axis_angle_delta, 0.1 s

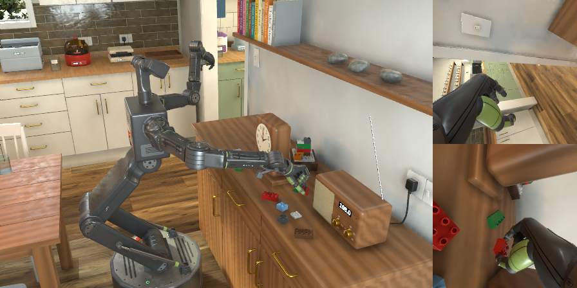R 565 -580 45, 47 -37 -80, 63 78 1, 15, tips 16 25 124, 16 67 125, 7 44 67, -10 40 59, -21 40 54. L 481 538 305, -8 61 -79, -99 -12 1, 26, tips 15 -18 124, 15 -75 126, 7 -43 74, -10 -40 66, -22 -39 59. Base. Camera -191 -1800 888, 27 87 -41, 95 -31 -2

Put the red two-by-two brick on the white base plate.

right position: -5.2 2.8 1.3; rotation: 0.75 0.34 -0.57 2.6; gripper: 0.0; thumb: 0.1 1.4 -0.3; index: 0.2 -1.4 -0.3; middle: 0.0 0.0 -0.2; ring: 0.0 0.1 -0.2; little: 0.0 0.1 -0.1
left position: 0.0 0.0 0.0; rotation: -0.88 -0.48 -0.01 0.1; gripper: 2.6; thumb: 0.0 0.0 0.0; index: 0.0 0.0 0.0; middle: 0.0 0.0 0.0; ring: 0.0 0.0 0.0; little: 0.0 0.0 0.0
